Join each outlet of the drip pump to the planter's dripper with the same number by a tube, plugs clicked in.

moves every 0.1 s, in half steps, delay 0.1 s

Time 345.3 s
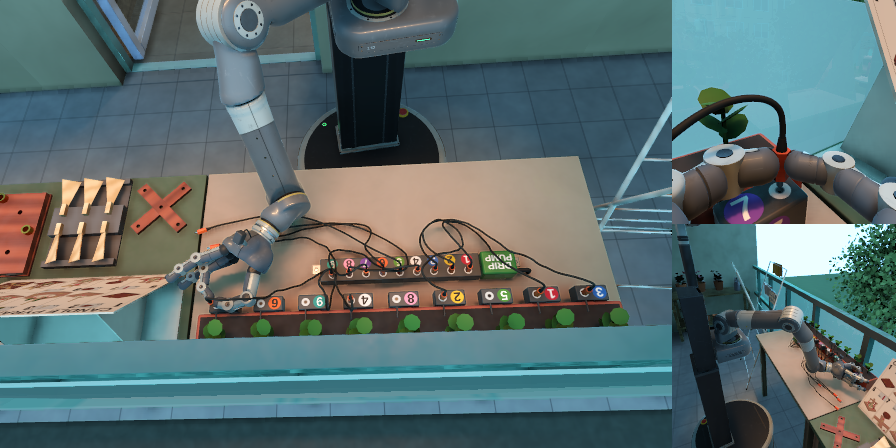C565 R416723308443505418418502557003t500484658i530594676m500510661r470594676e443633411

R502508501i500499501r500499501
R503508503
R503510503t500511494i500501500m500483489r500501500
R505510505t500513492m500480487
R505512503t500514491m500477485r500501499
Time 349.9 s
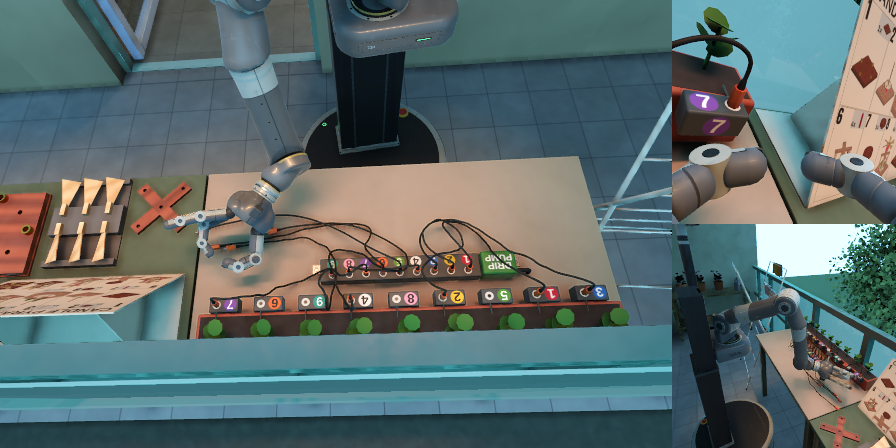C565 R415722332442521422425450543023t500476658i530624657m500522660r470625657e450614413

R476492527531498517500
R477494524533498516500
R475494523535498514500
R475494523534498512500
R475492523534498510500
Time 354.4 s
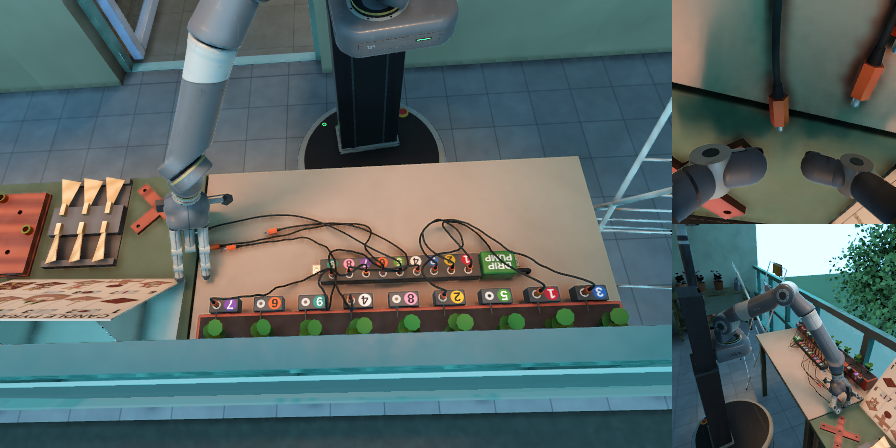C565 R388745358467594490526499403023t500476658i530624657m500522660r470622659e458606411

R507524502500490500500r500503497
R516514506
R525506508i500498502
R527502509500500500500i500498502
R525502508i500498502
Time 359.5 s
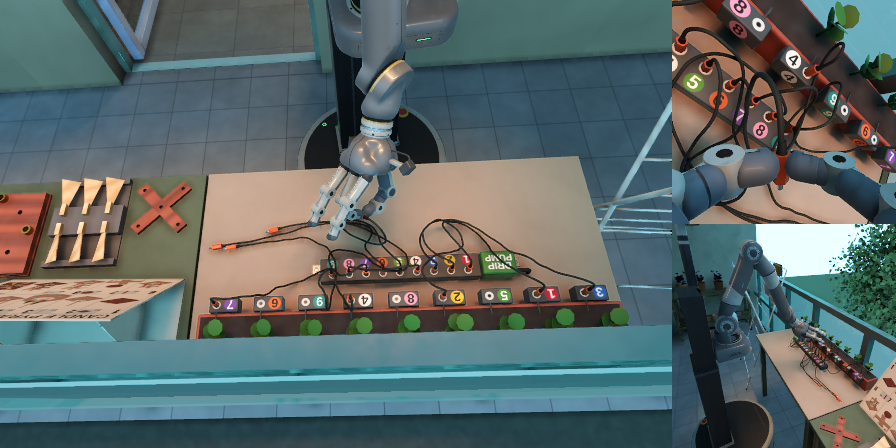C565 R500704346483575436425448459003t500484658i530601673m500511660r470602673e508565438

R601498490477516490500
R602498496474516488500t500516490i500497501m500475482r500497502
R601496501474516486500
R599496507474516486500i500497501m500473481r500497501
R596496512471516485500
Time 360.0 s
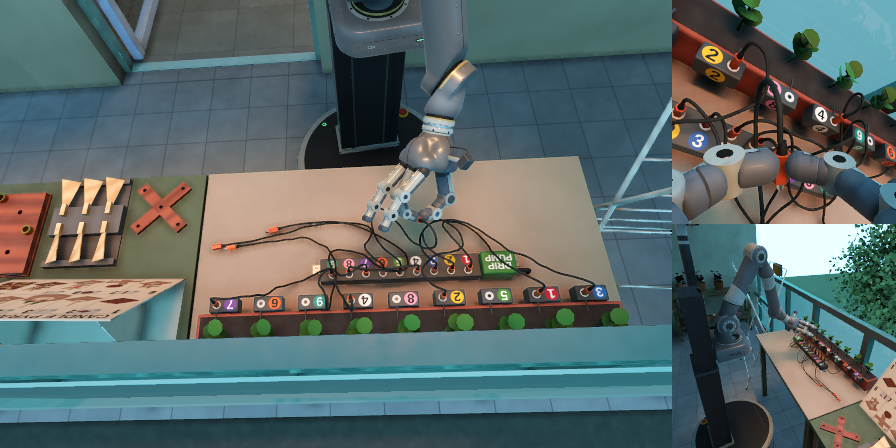C565 R528702344479561424414451484003t500484658i530597675m500511660r470598675e519570429

R588500512471514485500
R580504504471514485500t500516489i500498501r500499500
R570512482471514483500e562556453
R562520459471514483500e558568446
R548530438473514482500
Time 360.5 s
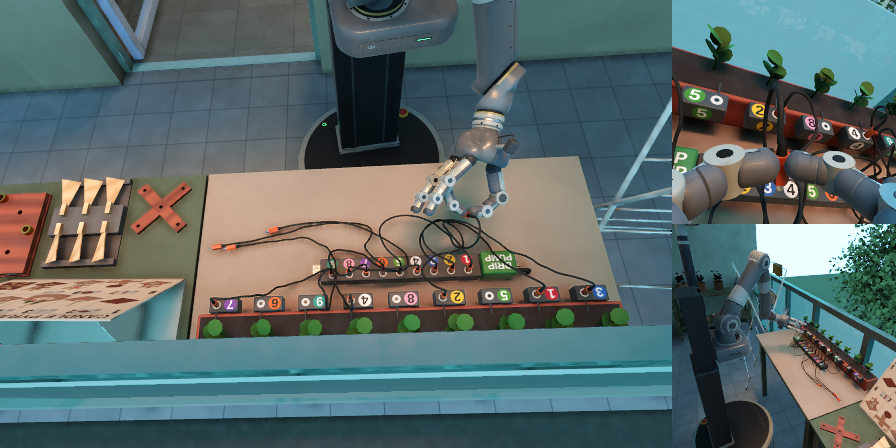C565 R552703344475543413407465509003t500484658i530595676m500511661r470595676e537581419

R534536425472514480500
R522538418472512480500
R516538417475510482500
R510534427477508483500
R507528440482506486500e514564467
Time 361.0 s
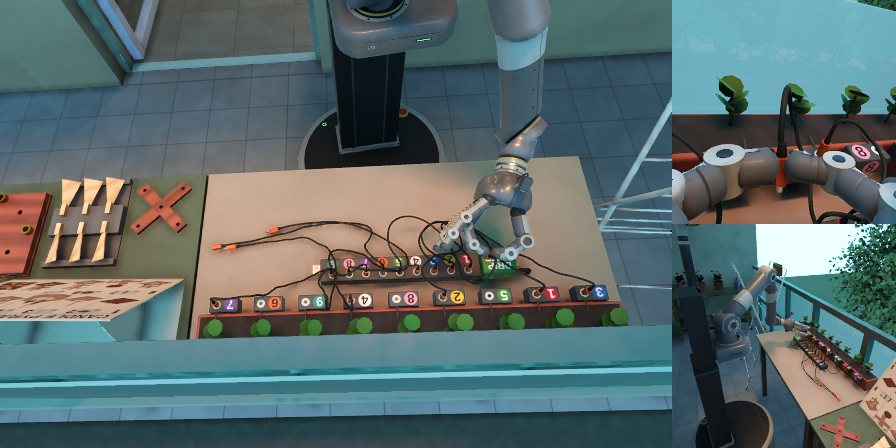C565 R561712324469524408405487529003t500484658i530595676m500511661r470595676e550603405

R504520453490504492500t500518489m500472480e502546475
R503514464495502495500
R504510476497500497500
R502506485
R500504492
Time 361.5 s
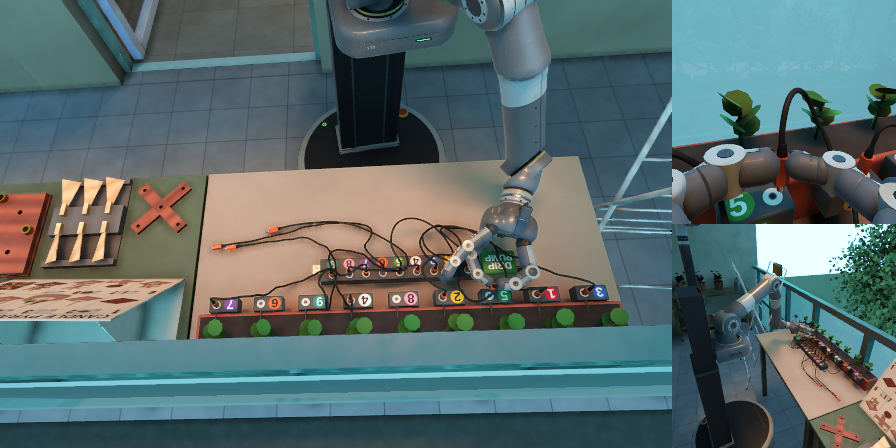C565 R563717312466518407406497534002t500485658i530594676m500511661r470595676e552615399

hold
hold
hold
hold
R499504498498500501500
R500510494496500501500
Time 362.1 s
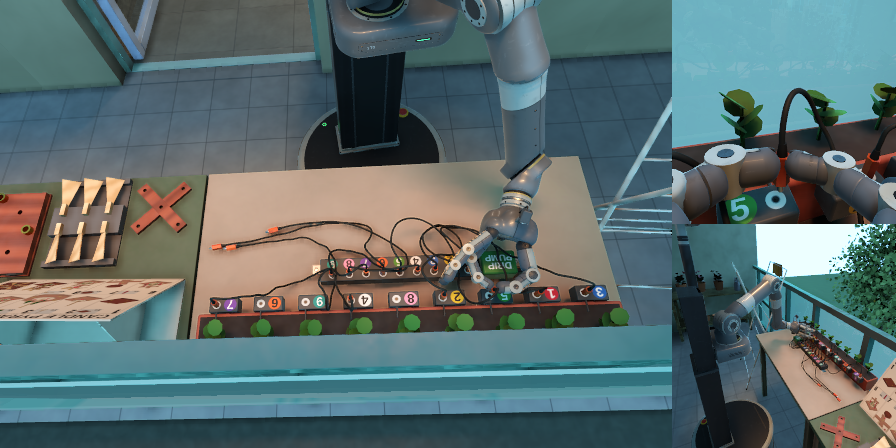C565 R563718310467517407406497533002t500485658i530594676m500511661r470595676e552616399

R502514493494500502500
R501516496
R499512498498500501500
R499510498
R500508500
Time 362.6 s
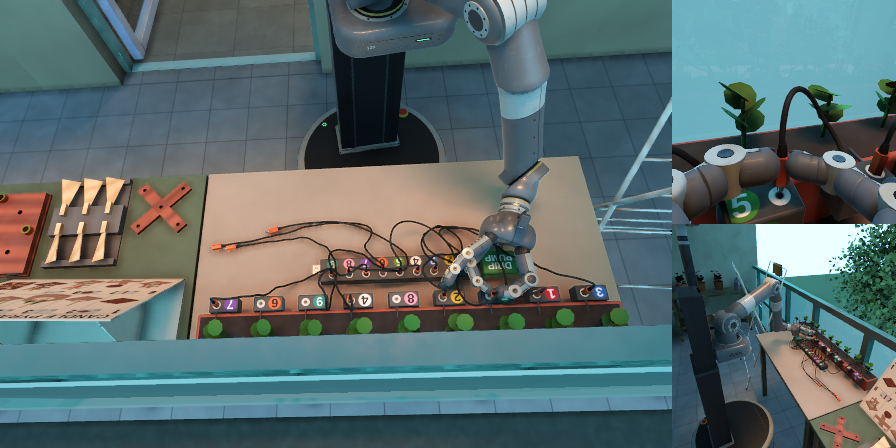C565 R563721309467514407406497533002t500485658i530594676m500511661r470595676e554621398

R500508500
R500508500
R500510500
R500510500
R500510500
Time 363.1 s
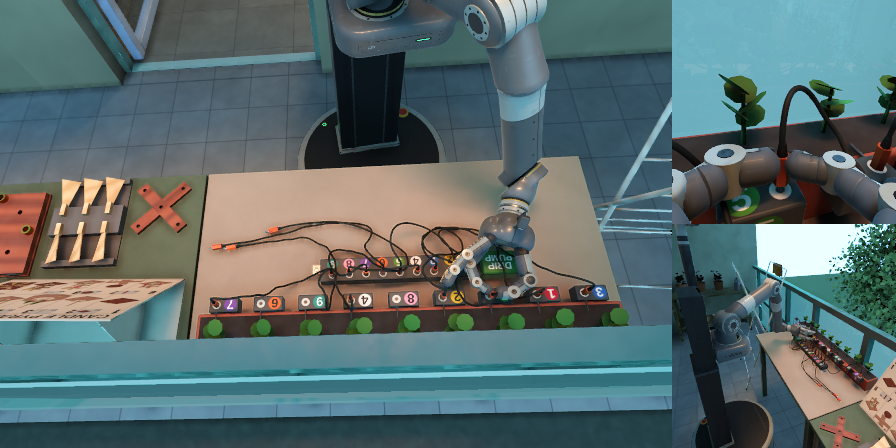C565 R563723309467514407406497533002t500485658i530594676m500511661r470596675e555622397

R500510500
hold
hold
R500504500r500499501
R500500500t500514491i500507497m500478485r500503499
Rt500504497i500516491m500493494r500518490
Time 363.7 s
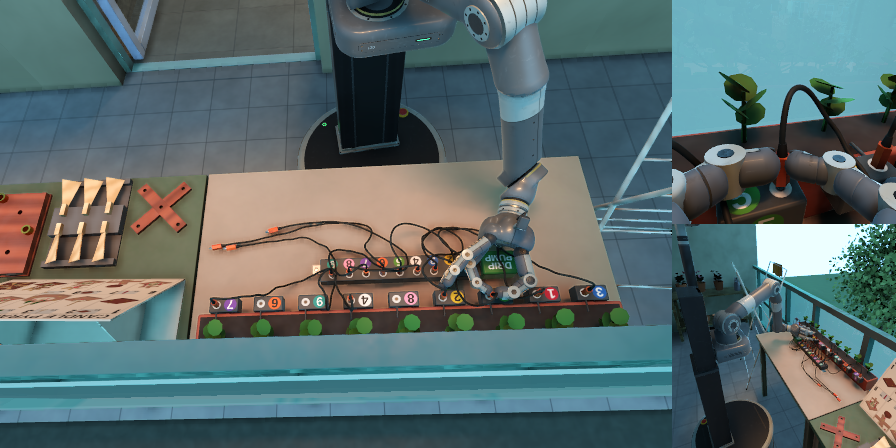C565 R563723309467515407406497533002t500485658i530595676m500511661r470596675e555623397

R500498500t500496500i500522487m500505499r500521487
R498494499501500496500t500495500m500507499r500522485
R496490499505500495500t500494500i500513491m500508500r500521484
R494490500507500494500i500510492m500505500r500517486
R496490499507500494500t500497500m500501500r500512489
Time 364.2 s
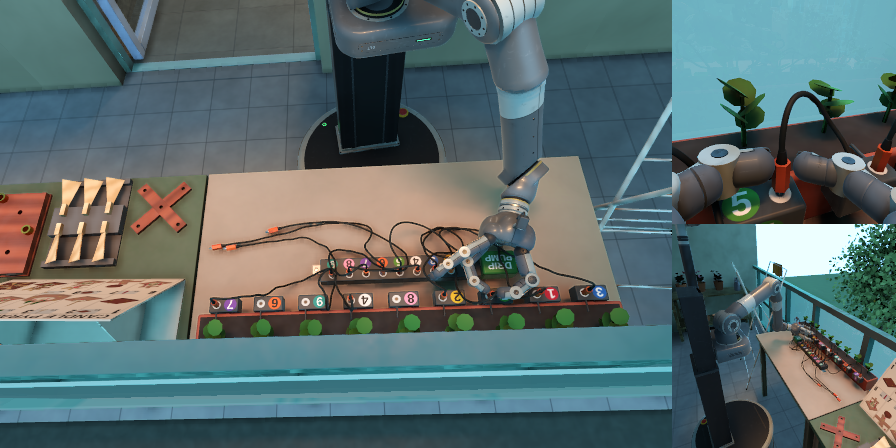C565 R563722309467518407406499533014t500480658i530619662m500518660r470623658e553620398

Rt500498500r500507493
Rr500503497
Rr500501499
Rt500501500r500498502
Rt500504500m500496500r500496505
Rt500505500r500495505
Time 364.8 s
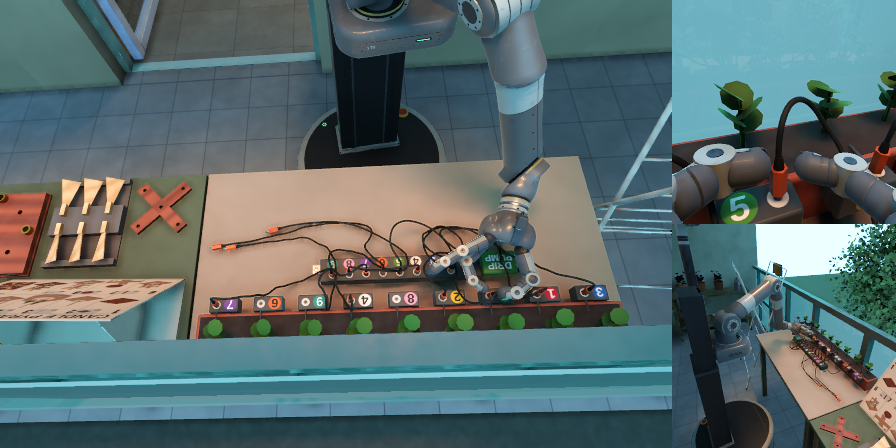C565 R562721309468521408406500533016t500479658i530624657m500518660r470630652e551617398

R501500498t500505500m500495500r500495504
Rt500504500m500495500
Rt500503500m500495500
Rt500503500m500495500
Rt500499500m500499500
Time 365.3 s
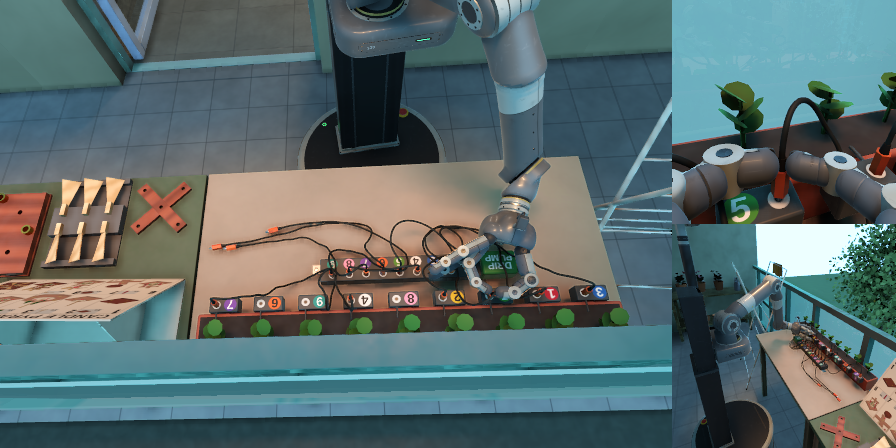C565 R563721309468521408406500533004t500484658i530624657m500511660r470621660e551617398

Rt500503498i500498502m500495497r500503497
Ri500496504m500495497r500502498
R501502502i500495504r500501499
Rt500504498i500495504m500495498r500501499
R501504504r500501499
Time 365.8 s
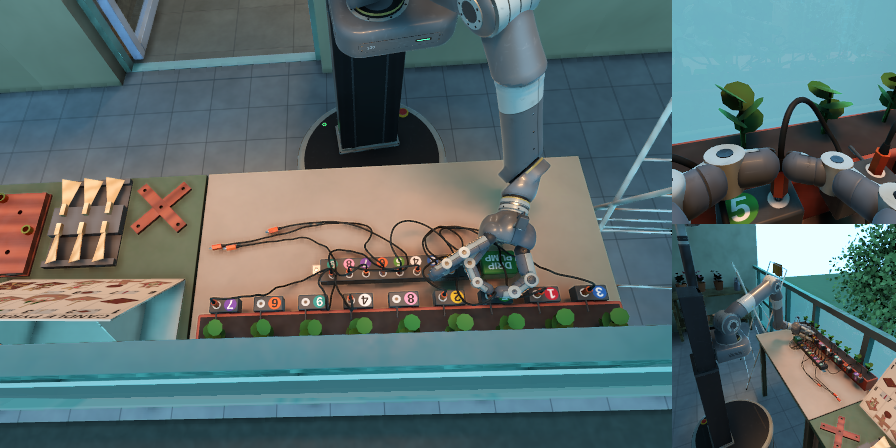C565 R563721309468521408406500533001t500485658i530621660m500509659r470619662e551617398

R501508504t500505498i500496503m500494497r500501499
R501510502t500506497i500496503m500493496r500500499
R500512500
R500516500t500507496i500497502m500491495r500501499
R501520502i500497502m500490495
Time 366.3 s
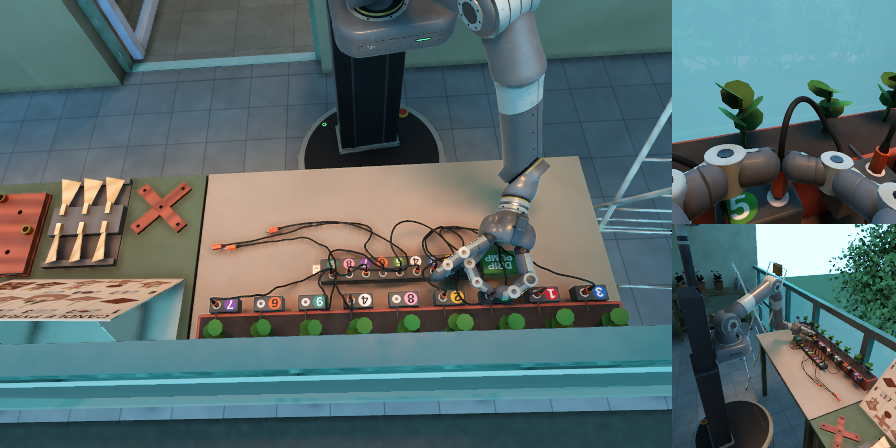C565 R562721309468520408406499533001t500485658i530615665m500509659r470615665e551617398

R501524504i500497502r500502498
R502530506t500508496i500497502m500489494
R502534506
R502538508t500509495i500497502m500487493r500502498
R502540508
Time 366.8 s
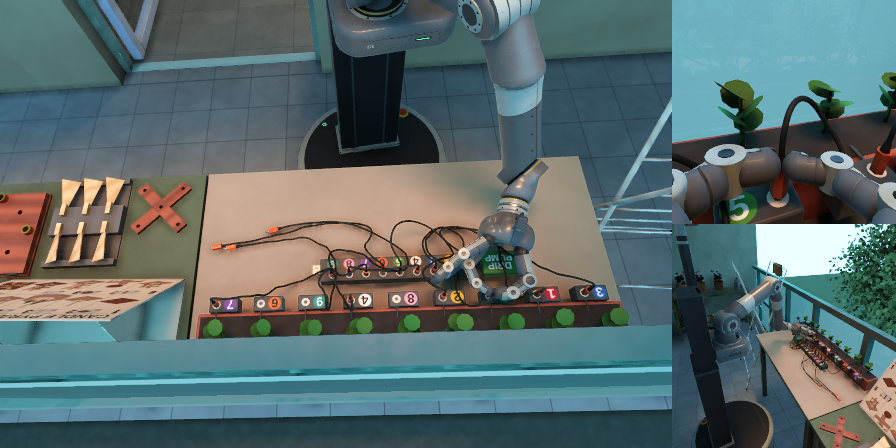C565 R562721309468519407405499533000t500485658i530611667m500509659r470613667e552619397

Rt500510494i500497502m500486492r500503498
hold
Ri500497502m500484491r500503498
hold
R503528510t500511493i500497502m500483490r500499501
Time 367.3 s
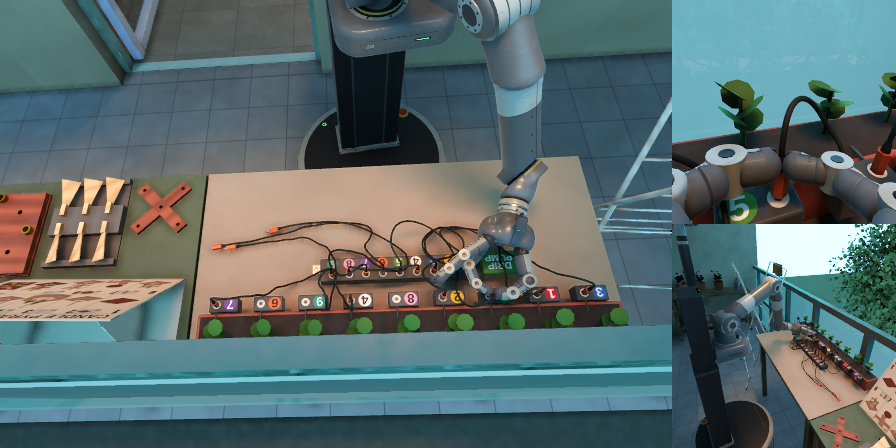C565 R562721308468519407405499532000t500486658i530608669m500509659r470615665e552619397

R504512509e498500499
R504512509t500513492i500497501m500481488r500498501
R506518507
R504524507t500514491i500498501m500480487r500498502
R502528508i500498501m500479487r500494504
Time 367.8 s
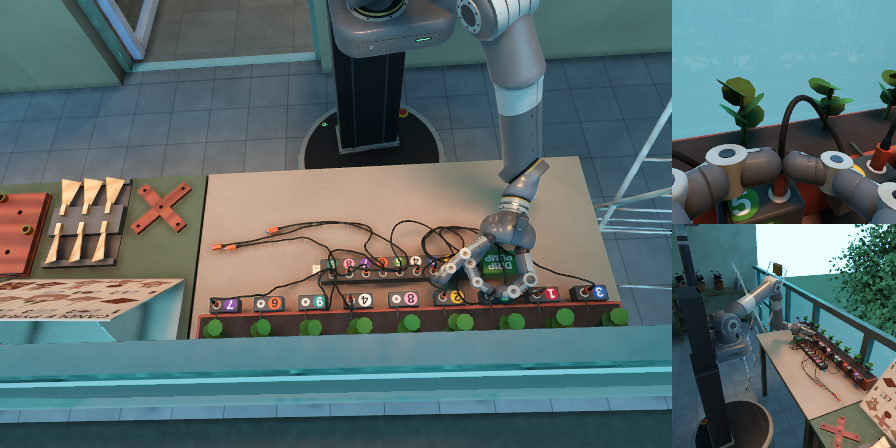C565 R563722309468520408406499533000t500486658i530604671m500509660r470614666e551618397

R502530508
R504534507t500515490i500498502m500478485
R504538507i500498502m500477485r500495503
R502540508t500516490i500497502r500495503
Rt500516489m500476484r500494503
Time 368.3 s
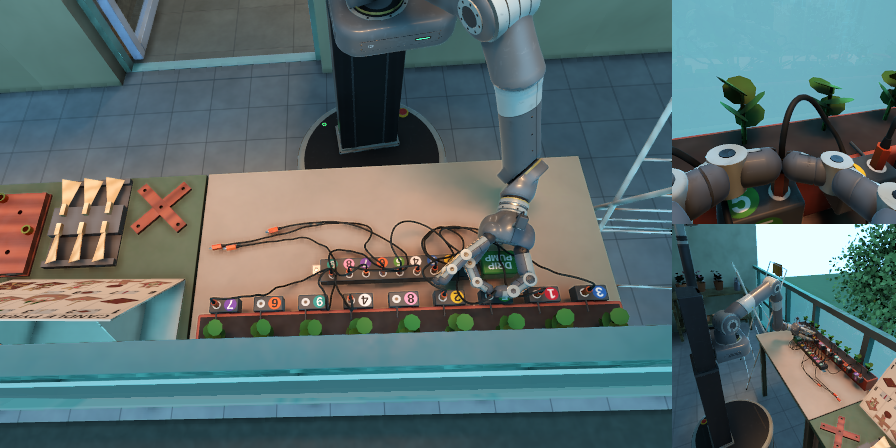C565 R563722309468519407405499532000t500486658i530601673m500509660r470608669e552619397

Rm500475483r500494503
R502542508t500517489i500498501r500494503
Rt500517488i500497501m500474482r500493504
R502540508t500518488m500473481r500492504
R502534506
R501522504i500498501r500495502
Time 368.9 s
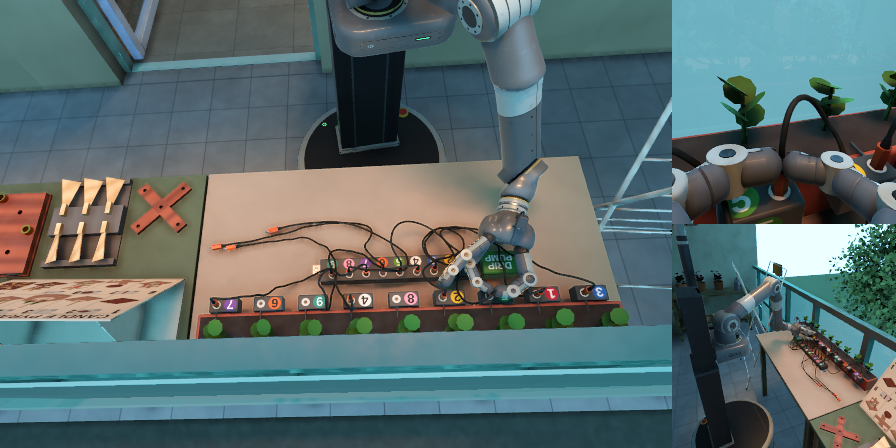C565 R563722309468519407405499532000t500486659i530596676m500509660r470599674e552619397

R501510504
R501500502
R500496500
hold
hold
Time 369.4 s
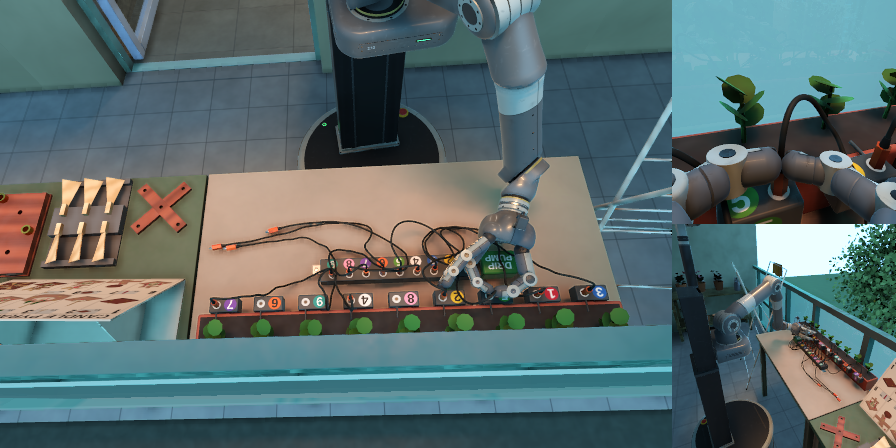C565 R563722309468521408405499533000t500486659i530595676m500508660r470596675e551618398

hold
R501500502i500501499m500474482
R501504502t500510493i500510495m500485489r500509496
Rt500498497i500523486m500503497r500520488
Rt500490500i500522486m500513500r500518489
Rt500489501i500516489m500515501r500520485
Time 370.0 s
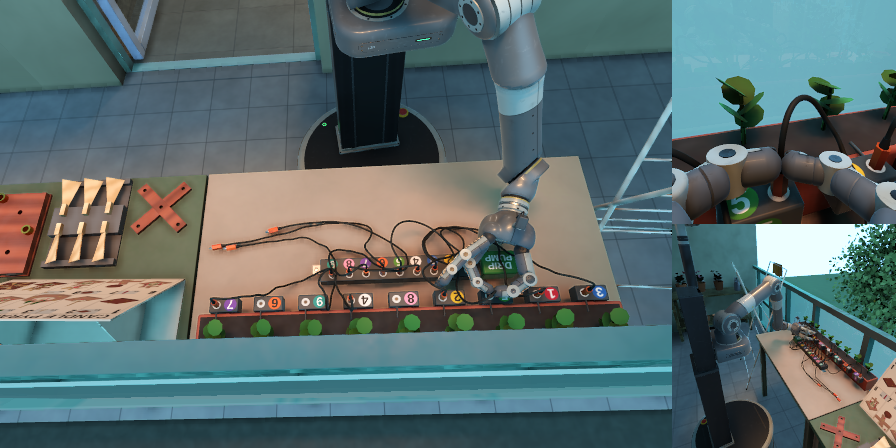C565 R563722309468520408405499533000t500486659i530604671m500509659r470605671e552618398

Rt500490501i500511492m500513502r500516487
Rt500493500m500505501r500514488
Ri500504496r500509491
Rt500497499m500499500
Ri500501499r500501499
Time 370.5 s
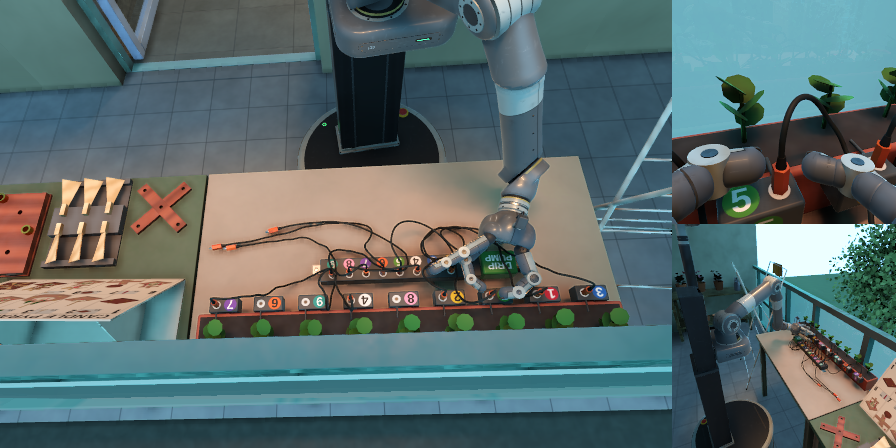C565 R563722310468521408406500533025t500474658i530624658m500523660r470630652e552618398

Rt500499500i500503497r500503497
Rt500505501m500495500r500499501
R497498497r500496503
R497496495t500505500m500495500r500496504
R497496497t500504500m500495500r500498502
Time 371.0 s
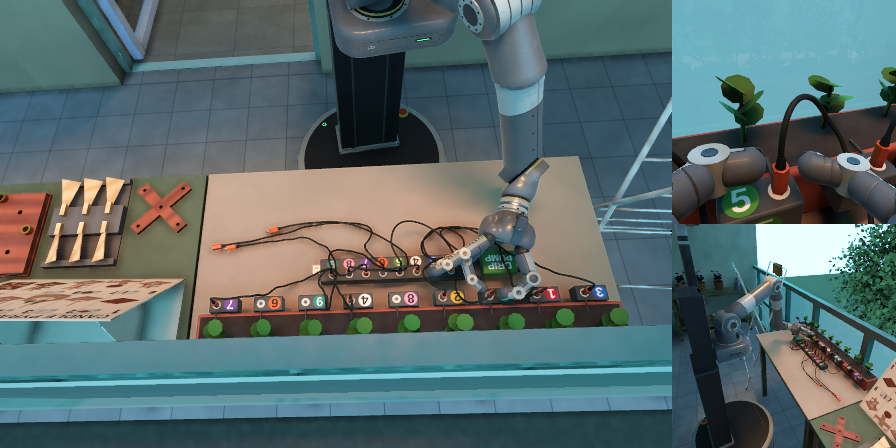C565 R563722309468521408406500533020t500476658i530621661m500519660r470627655e551618398

Rt500504500m500495500
Rm500495500
Rt500504500m500495500
Rt500504500m500495500
R500502500t500505500m500495500
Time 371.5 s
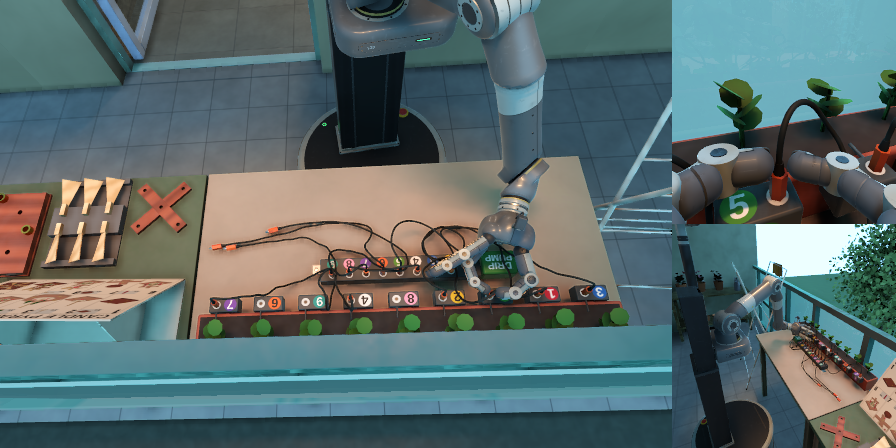C565 R562721309468521408406500533008t500481658i530620661m500512660r470625657e551617398

R501508502t500505500m500495500
R501514504t500502498m500497498
R502520506t500509494i500502499m500486491r500496503
R502524506t500515490i500498502m500476483r500493506
R502528506t500518489i500494505m500472480r500493506
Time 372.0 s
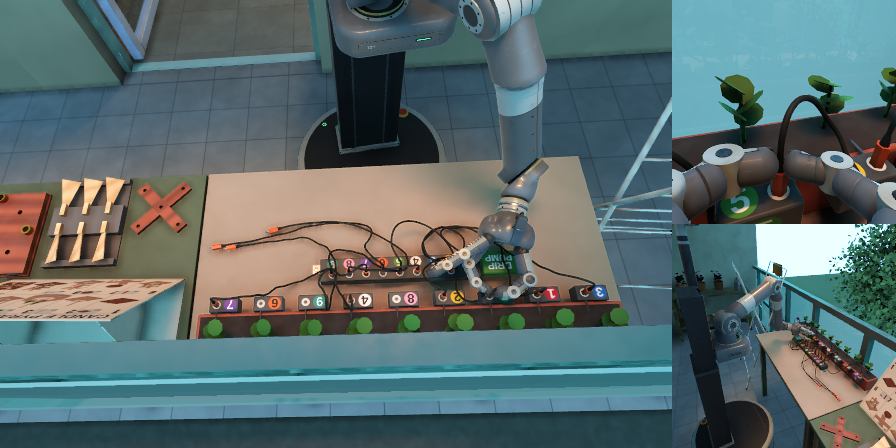C565 R563722309468520407406500533002t500484658i530621661m500509660r470624657e552619397

R503532510i500492506r500492506
R504534509i500492506r500492506
R505534511i500493505r500492506
R504534514i500492505r500492505
R502534514r500492505
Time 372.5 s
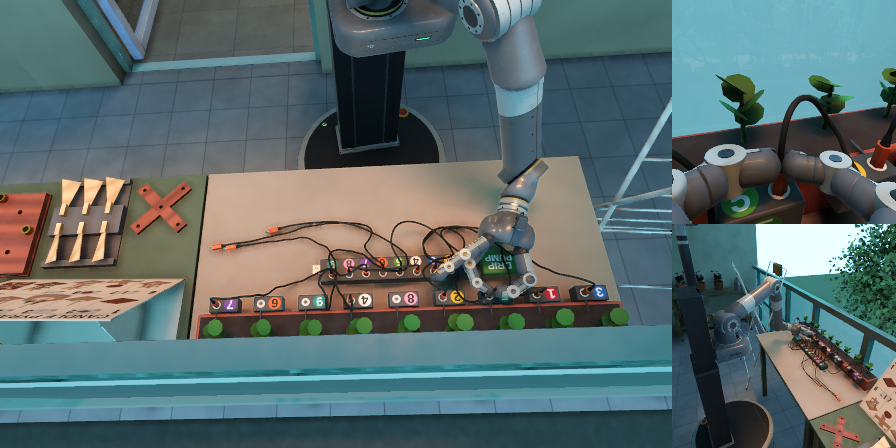C565 R563722309468520407405499533000t500485658i530612667m500508660r470616664e552619397

R503534512i500495503r500492505
R503536510t500517489i500495503r500492505
Ri500495503r500492505
Rr500492505
Rr500492504
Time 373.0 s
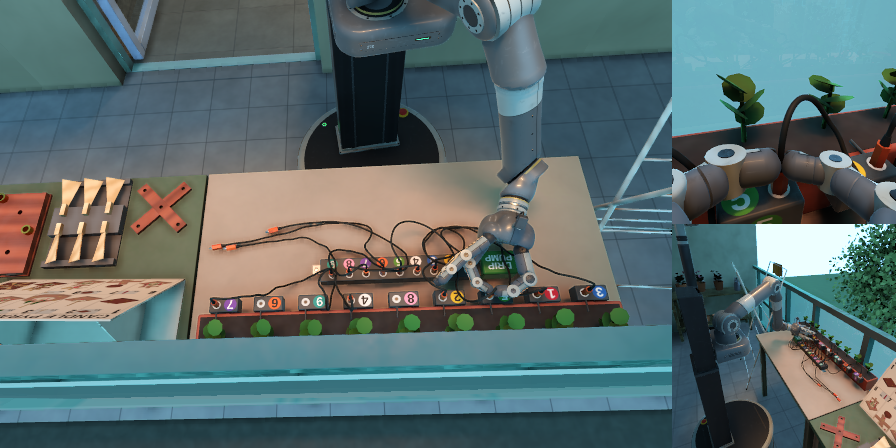C565 R563722310468520407405499532000t500485658i530603673m500508660r470605671e552619397

Rr500492504
hold
R503534510
R502526508
R502516506
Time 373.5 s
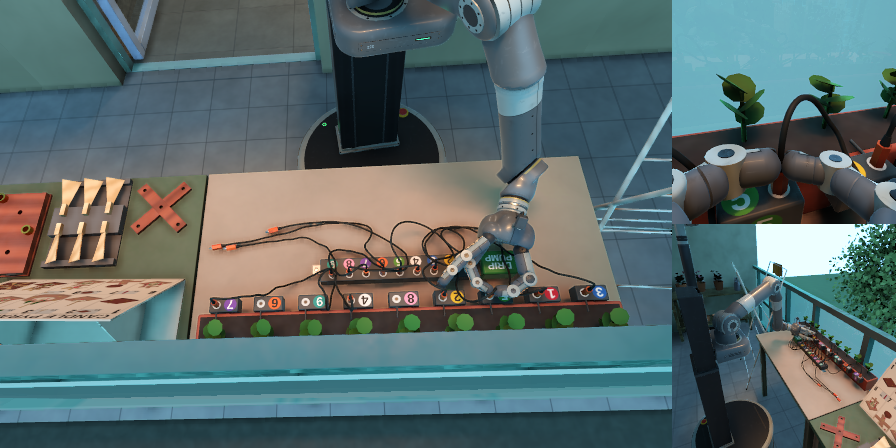C565 R563722310468520407405499532000t500485658i530601674m500508660r470598675e552619397

R501506504
R501498502e495498497
R500498500
R500498500
hold
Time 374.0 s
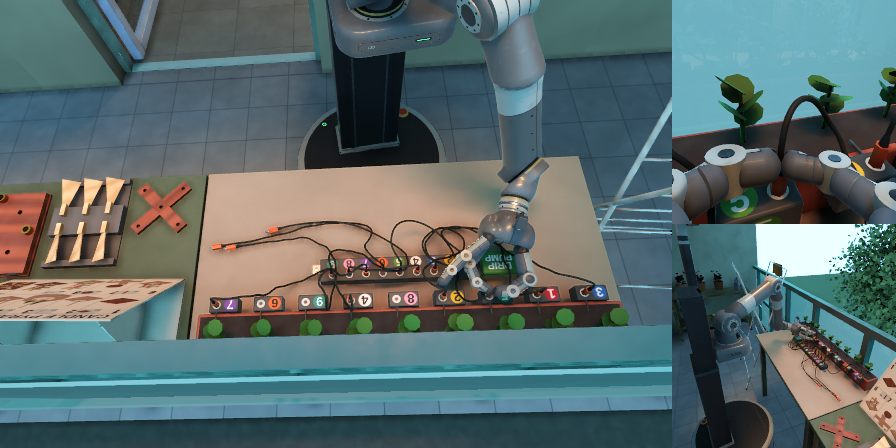C565 R563722310468521408405499533000t500485658i530601674m500508660r470597675e551618397

hold
R502502501r500497501
R502504501t500511493i500505496m500482487r500505497
Rt500500498i500516489m500499495r500519489
Rt500491501i500518488m500512499r500521487
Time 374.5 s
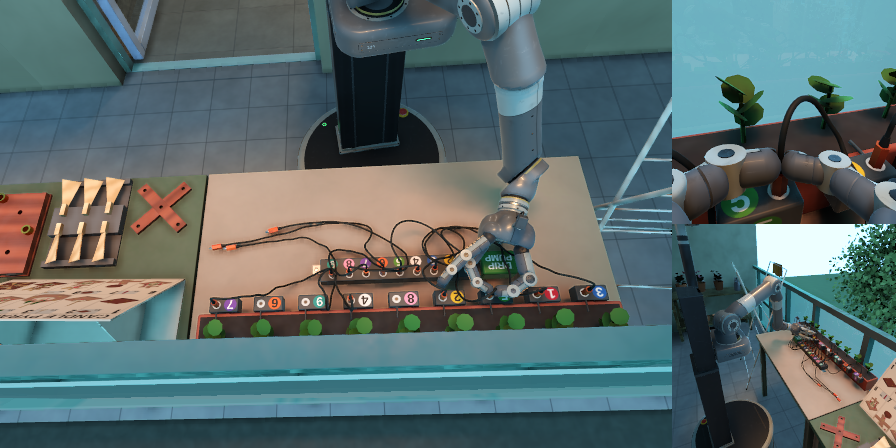C565 R563722310468521408406499533000t500485658i530603673m500508660r470600674e551618397

Rt500490502i500518487m500514500r500517488
Rt500490502i500511491m500514501r500516487
Rt500495500m500507501r500514488
Rt500497499m500501501r500511490
Rm500499500
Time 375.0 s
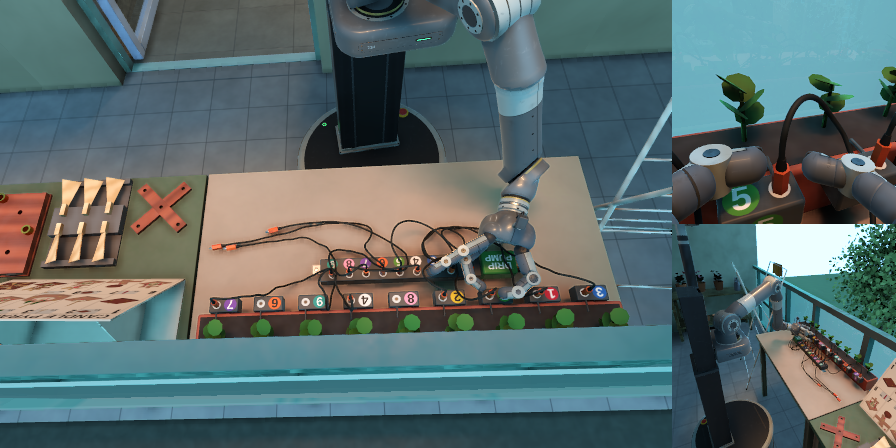C565 R563722310468521408406500533024t500476658i530624657m500523660r470628654e551618397

Rr500502498
Rt500499500r500499500
Rr500499501
R502498506r500498502
R504492514r500499502
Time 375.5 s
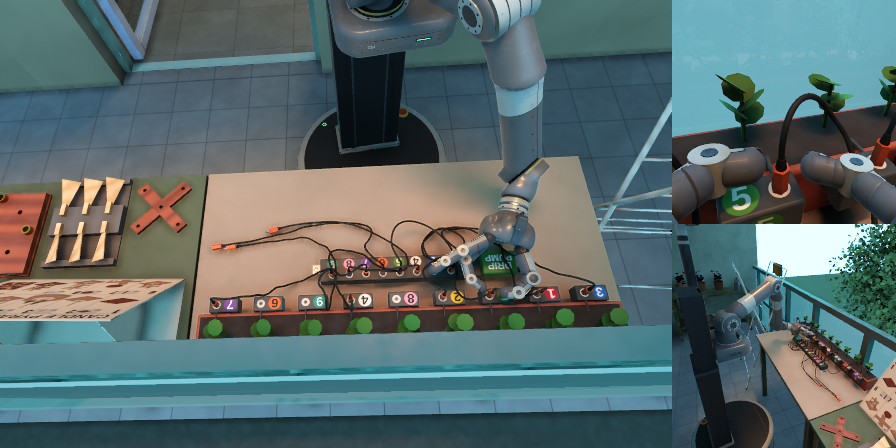C565 R563722310468521408406500533024t500475657i530624657m500522660r470629653e551618397

R507486519t500501500r500498502
R510480524501500502500r500498502
R514470531503498505500r500498502
R519460541506494509500
R519448551510490514500
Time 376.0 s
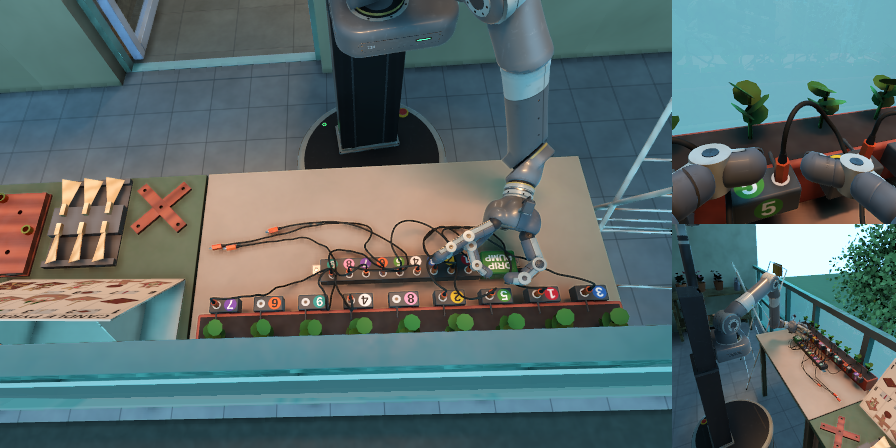C565 R566717317469522407405497531023t500476657i530624657m500522660r470625657e553613401

R513440559513488519500
R495438567516486523500e468418545
R468444568519486524500
R439456559519486526500
R419472548519486526500r500505495
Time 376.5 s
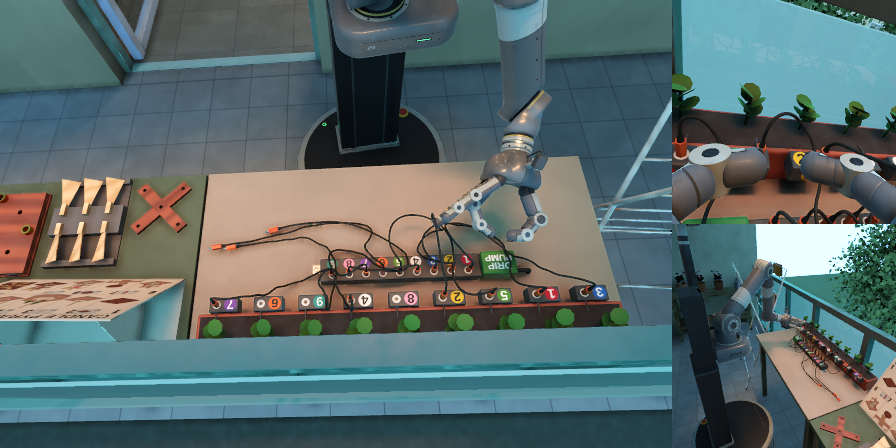C565 R564701334477530407404474515023t500476657i530624657m500522660r470620662e546592412

R407488530519488526500r500508492
R398496514521490526500
R396502498522490527500r500509491
R396506490521490526500r500511490
R398510487523490523500r500510489e438476516
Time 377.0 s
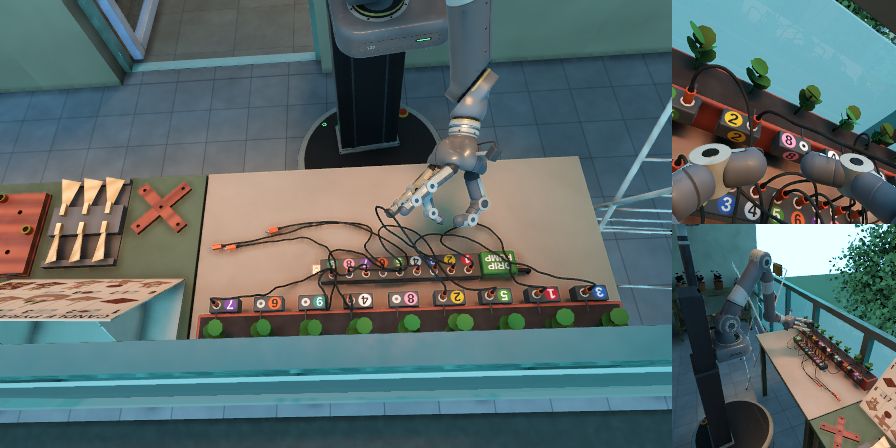C565 R538700339482543412413451494023t500476657i530625657m500522660r470617664e529577421

R398508489523490523500r500513487e440478518
R393506493522490521500r500514486
R390504498522492521500r500517482
R387504504522494519500r500522478
R381500510519498518500r500530471
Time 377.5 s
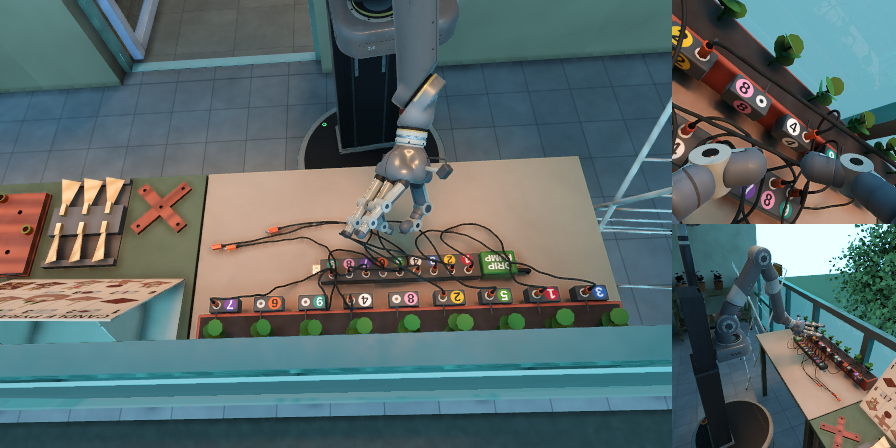C565 R512704337484559421428438469023t500476657i530625657m500522660r470601675e513571426

R372498517519500518500r500537468
R365496521519504518500r500545464
R356494525517508516500r500555460
R344494528516512514500r500563458
R501498504499498498500r500548466 B500500500
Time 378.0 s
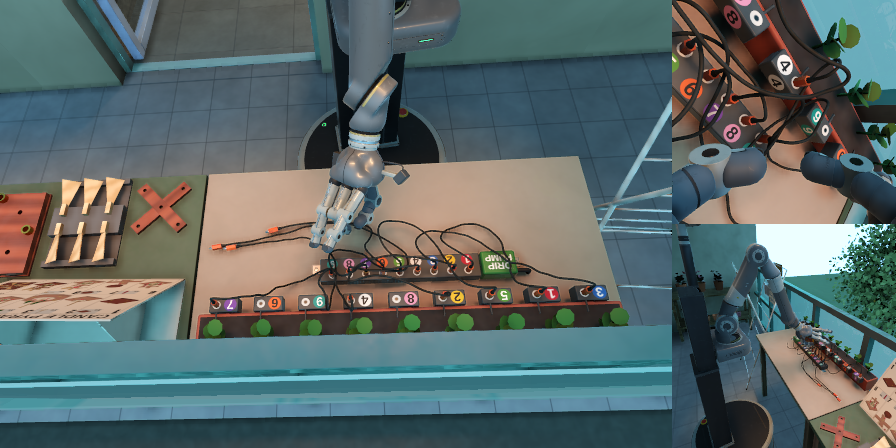C565 R488706341483571432443437448023t500476657i530625657m500522660r470611668e504568432

R542510495r500506494
R527506493501498502500r500498501
Rr500498502
R496498499
hold
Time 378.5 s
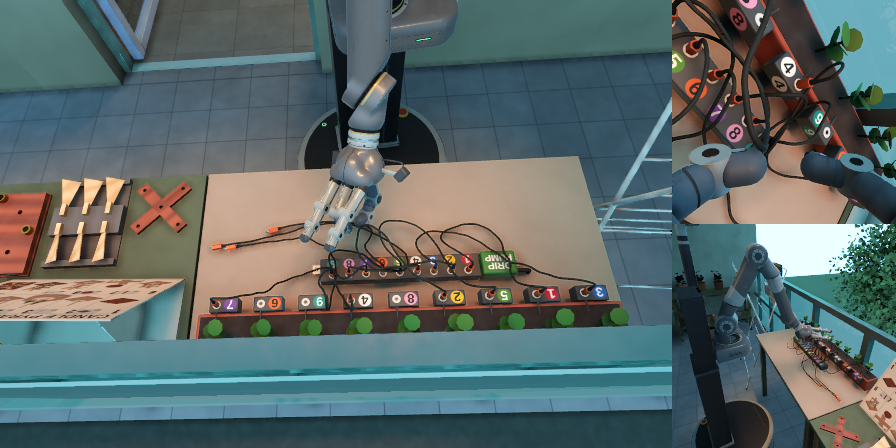C565 R493706341486572432446437444023t500476657i530625657m500522660r470622660e504568432

R498500499499502498500r500504497
hold
R498500501r500502498
R498500501
hold
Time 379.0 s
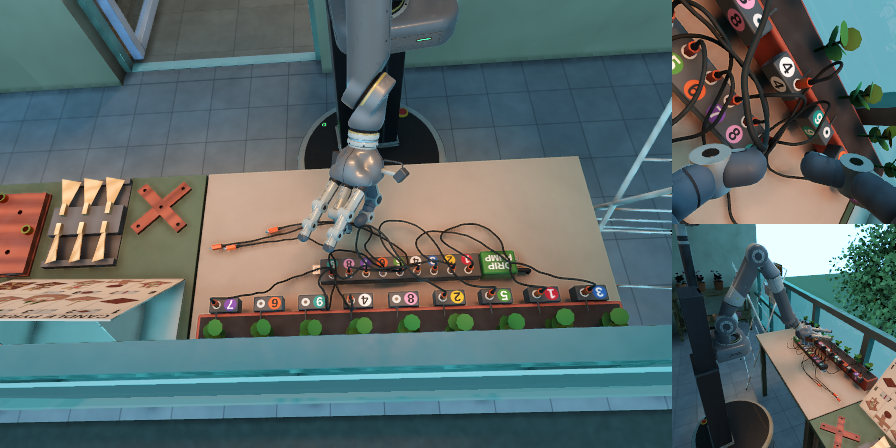C565 R493706341487572432445438445023t500476657i530625657m500522660r470625657e504568432

hold
hold
R497500503
R489500505
R482498509
R474498511
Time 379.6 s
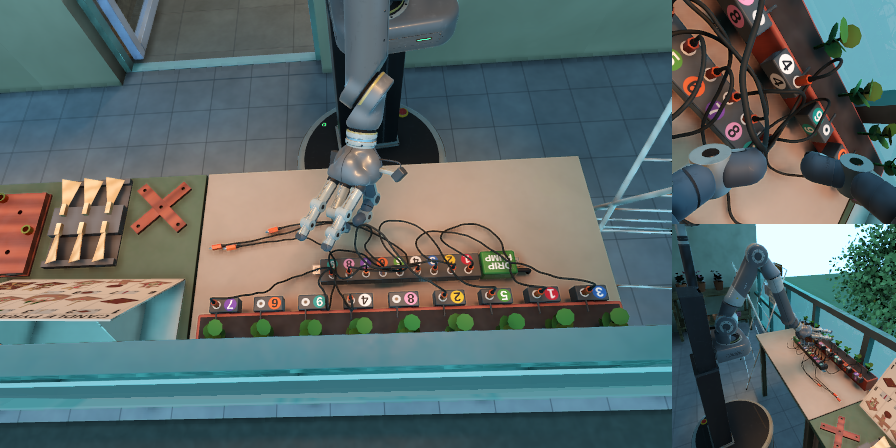C565 R491706342486572432445438445023t500476657i530625657m500522660r470625656e503568432

R462498514
R449498517501500502500
R432498518503494510500
R421500514505488517500
R416504509507482521500
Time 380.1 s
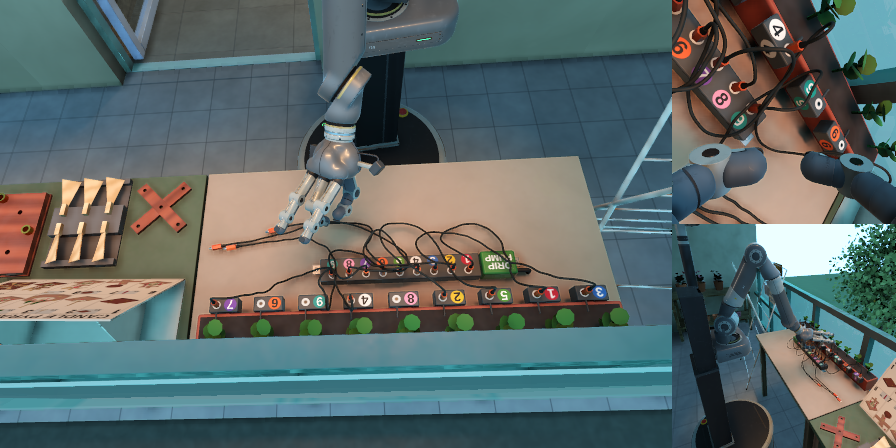C565 R479706346485572432448436443023t500476657i530625657m500522660r470625656e497567435

R417506505510480524500
R414506504513482528500
R412508502514482529500
R408508503515484527500
R403508502519486526500
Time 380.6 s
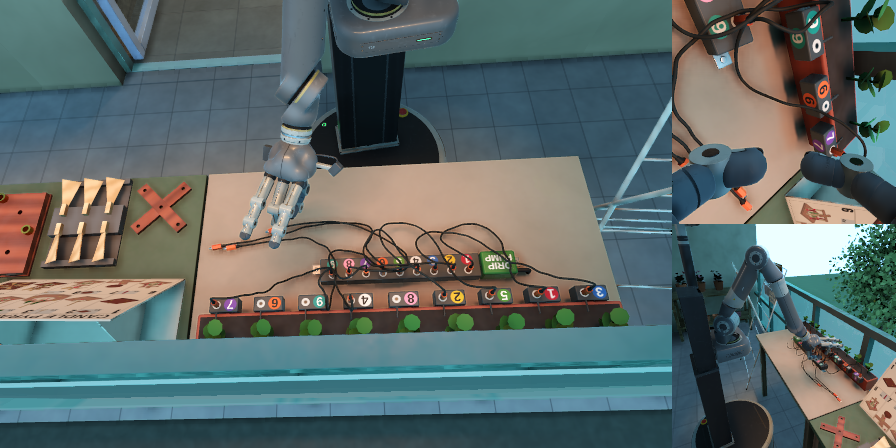C565 R455708347479575437476434429023t500476657i530625657m500522660r470625656e490569434

R403508502523486525500
R403508502524488523500
R402510503527490518500
R403514502529490515500
R409526501532492512500
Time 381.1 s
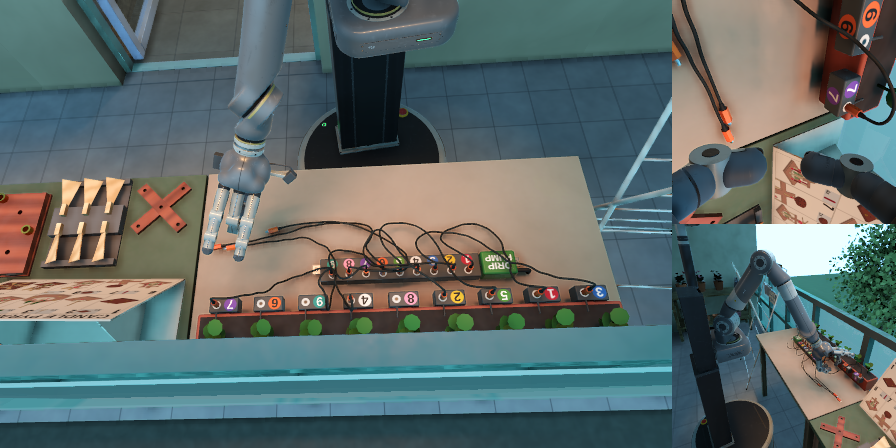C565 R427711348470582451500449414023t500476657i530625657m500522660r470625656e481574430

R421542500534492510500
R438560500533492508500
R457572501534494506500
R479572499532494504500
R493568498528494503500
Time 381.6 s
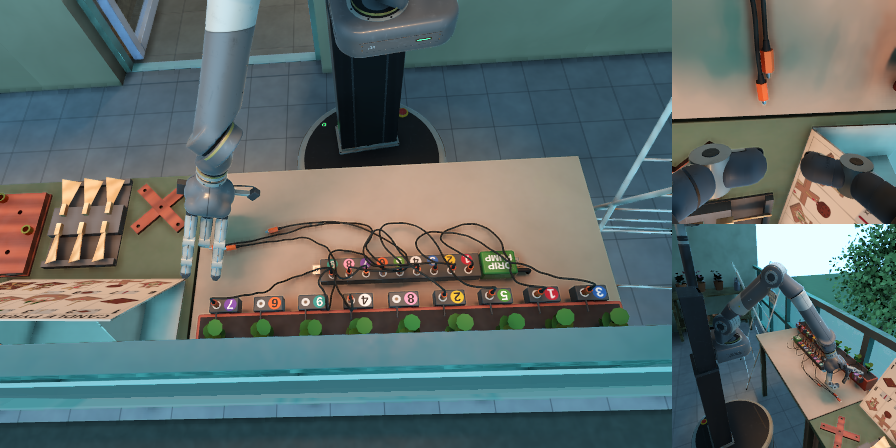C565 R407725349466591477511480403023t500476657i530625657m500522660r470625656e468588420

R498556499521496501500
R502542499515496500500
R502530499508498500500
R502520499
R500510500
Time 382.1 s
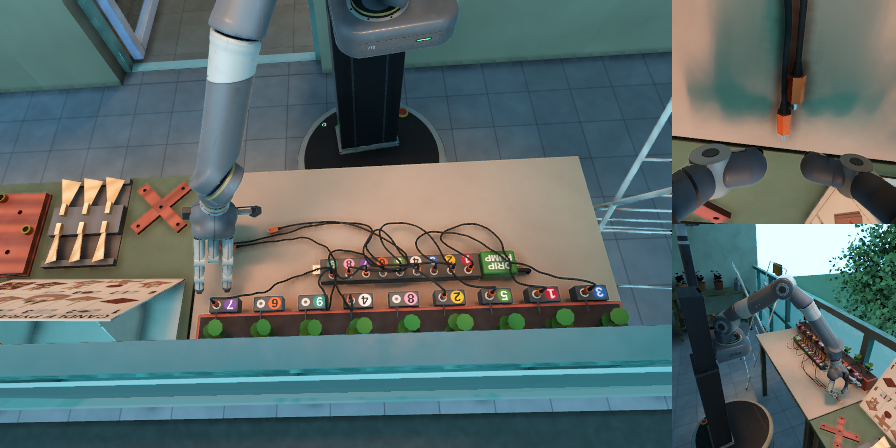C565 R406739350467594493515498401023t500476657i530625657m500522660r470625656e465601410

hold
hold
hold
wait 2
R501508498500504500500
R501518498500510500500
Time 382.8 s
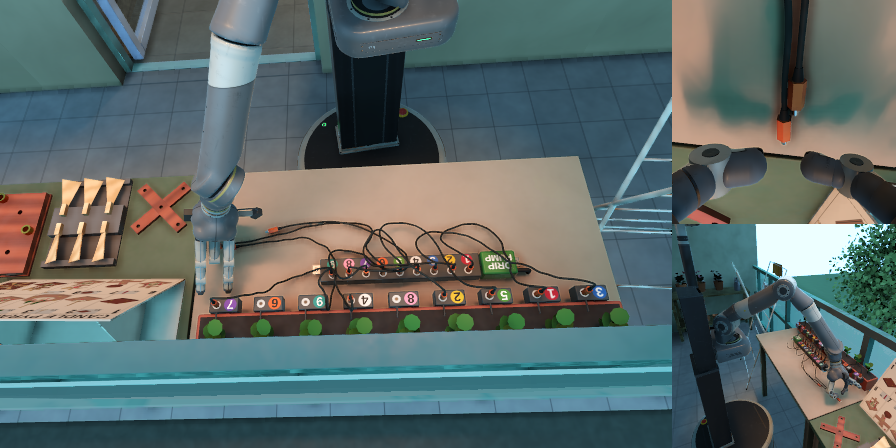C565 R406740350466594493515498401023t500476657i530625657m500522660r470625656e465601409

R503526497501518502500
R501530496501522502500
R503530495500518500500
R500524500500512500500
R500514500
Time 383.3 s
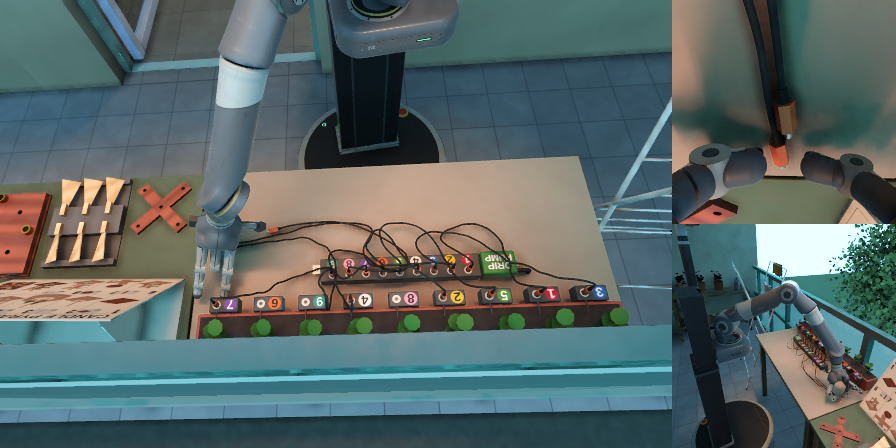C565 R406747349465594499500498400023t500476657i530625657m500522660r470625656e467608404

R502510499
R501508502
hold
Rt500500501i500498502
Ri500497503
R500504500t500503501i500498502m500496500
R500502500t500504501m500495500
